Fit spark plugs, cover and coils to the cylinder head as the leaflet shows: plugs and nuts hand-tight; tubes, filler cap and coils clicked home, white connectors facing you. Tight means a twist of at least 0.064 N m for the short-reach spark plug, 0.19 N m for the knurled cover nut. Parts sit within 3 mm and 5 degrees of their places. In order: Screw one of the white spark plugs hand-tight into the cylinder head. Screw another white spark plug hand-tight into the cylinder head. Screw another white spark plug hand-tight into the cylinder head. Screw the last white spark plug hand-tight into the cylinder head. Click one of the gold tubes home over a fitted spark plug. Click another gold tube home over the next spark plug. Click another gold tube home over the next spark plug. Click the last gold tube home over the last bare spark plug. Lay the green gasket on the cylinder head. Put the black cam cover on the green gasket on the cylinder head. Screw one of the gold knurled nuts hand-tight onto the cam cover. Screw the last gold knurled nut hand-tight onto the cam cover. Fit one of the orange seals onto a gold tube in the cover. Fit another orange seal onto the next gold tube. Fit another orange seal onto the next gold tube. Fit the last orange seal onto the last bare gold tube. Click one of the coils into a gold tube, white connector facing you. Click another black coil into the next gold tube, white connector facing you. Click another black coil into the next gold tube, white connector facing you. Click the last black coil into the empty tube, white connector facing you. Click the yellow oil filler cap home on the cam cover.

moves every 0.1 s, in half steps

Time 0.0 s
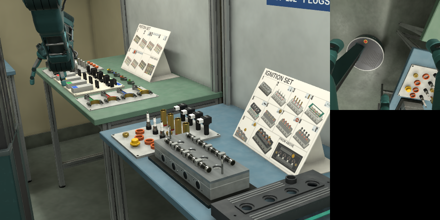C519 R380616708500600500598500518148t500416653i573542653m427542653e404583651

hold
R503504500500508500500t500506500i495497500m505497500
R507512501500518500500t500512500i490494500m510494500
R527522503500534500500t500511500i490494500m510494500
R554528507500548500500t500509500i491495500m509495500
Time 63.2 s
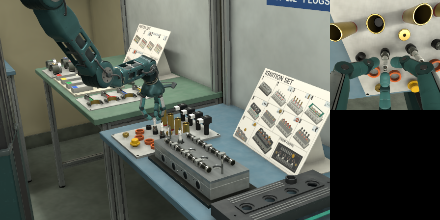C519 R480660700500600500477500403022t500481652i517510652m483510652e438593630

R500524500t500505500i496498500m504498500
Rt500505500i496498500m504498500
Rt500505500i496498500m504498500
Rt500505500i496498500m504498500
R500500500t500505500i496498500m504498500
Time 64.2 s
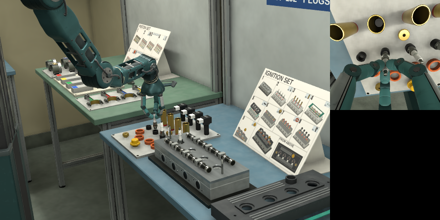C519 R480656700500600500478500403005t500491652i510505652m490506652e438594629

R520400467500486500500
R536400441500482500500
R551418416499482501500t500514492
R560446397499482501500
R562470386499480501500
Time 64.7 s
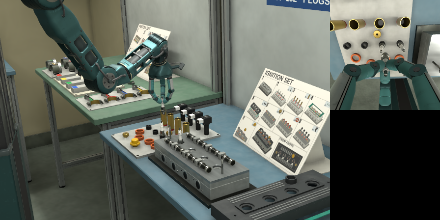C519 R491636681500600501493501400005t500491652i509505652m490506652e442596621

R561488379497482500500
R559494378497482500500
R556494378499482499500
R555496376499482499500
R551498375499484499500
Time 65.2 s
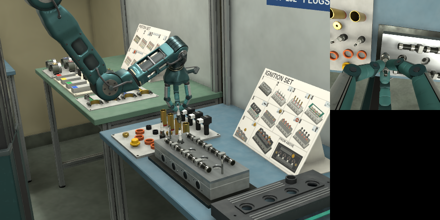C519 R505634649501600501509501400005t500491652i509505652m490506652e448597608

R548502375499484499500
R541514377499482499500
R531530381497482500500t500513493i483491489m518490488
R519534406497482503500i482490488m519489487
R509526437497482503500t500514492
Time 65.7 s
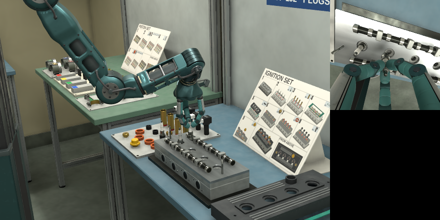C519 R513640620501600501525500403005t500491652i509505652m490506652e452596597

R505514469499488501500
R501506490499496501500t500513493i483491489m518490488
Rt500510495i487493492m514492491
Ri487493492
Ri487493492
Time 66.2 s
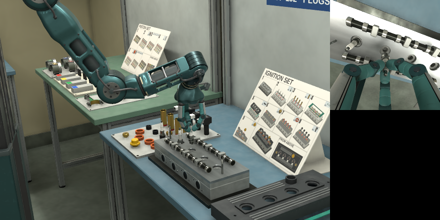C519 R513641618500600500528500404005t500491652i510506652m490506652e454596595

R500510500497500500500i487493492
R500524503
R499530504497500500500
R500526503
R499520501
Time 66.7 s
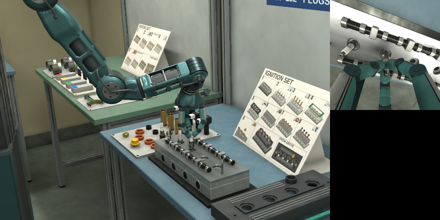C519 R513647618500600498528498404005t500491652i510506652m490506652e453596596

R500518500
R499518499
R500518500
R500512500501504501500
R500504500503512500500t500511494i486492491
